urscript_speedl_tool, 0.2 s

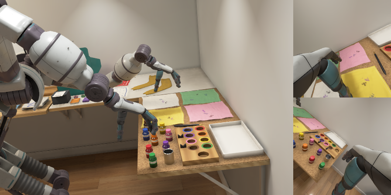R -110 534 1064, 0 100 0, 98 0 22, 113, tips 21 -9 153, 30 124 155, 6 125 154. L 51 572 1698, 0 100 0, -97 0 -23, 119, tips 22 14 152, 30 -130 154, 6 -130 154. Base. Camera 759, -4 34 94, 99 13 0

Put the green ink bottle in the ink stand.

speedl(in_tool([0.054, 0.042, 0.056, 0.00, 0.01, 0.14]), a=5) # right
rq_move(52) # right
set_thumb([0.001, 0.033, 0.003]) # right
set_index([-0.001, -0.036, 0.001]) # right
set_middle([0.000, -0.036, 0.000]) # right
speedl(in_tool([0.000, 0.000, 0.000, 0.00, 0.00, 0.00]), a=5) # left
rq_move(0) # left
set_thumb([0.000, 0.000, 0.000]) # left
set_index([0.000, 0.000, 0.000]) # left
set_middle([0.000, 0.000, 0.000]) # left
set_base([0.000, 0.000, 0.00])
